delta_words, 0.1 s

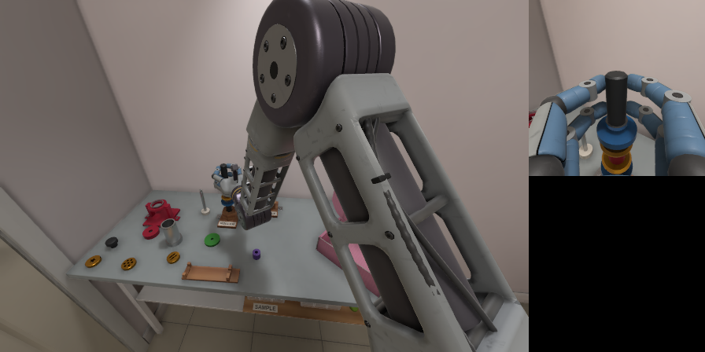R -150 341 585, -48 0 88, 88 -2 48, 18, tips 19 -17 146, 18 17 146, -18 16 146, -18 -18 146. Base. Camera 1360, 0 52 85, 100 0 0

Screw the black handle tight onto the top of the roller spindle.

R down 1 tipnear 1 close 15t500520491i500471486m500472487r500527487
